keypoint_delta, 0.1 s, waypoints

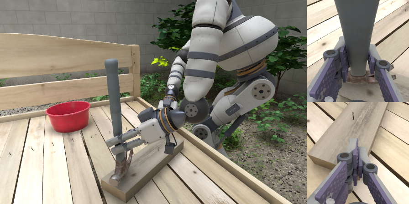R 35 389 759, -23 46 -86, -97 0 25, 0. L -101 289 493, -84 50 21, 25 0 97, 26. Camera 470, 0 33 94, 100 1 0

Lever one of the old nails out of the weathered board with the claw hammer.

R500511502505506502496506505 L501476500493498476505498526
